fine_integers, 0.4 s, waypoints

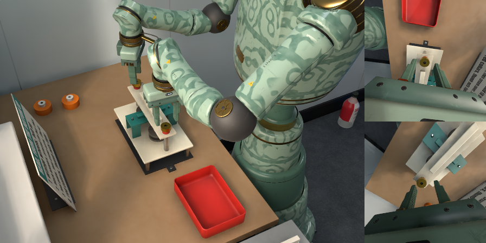R 419 -146 190, -1 0 -100, 36 93 0, 44. L 363 65 190, 1 -1 -100, 99 16 0, 44. Base. Camera 516 972 1059, -15 -71 -69, -98 21 0
41872,-14587,18963,-5721,-30806,35,4424,36271,6460,19038,20304,23861,-22,4389,0,0,0

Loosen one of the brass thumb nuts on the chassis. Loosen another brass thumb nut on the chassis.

41675,-15728,15043,-6241,-30739,14,4424,36415,5639,15156,22321,22051,54,4389,-4,1,1
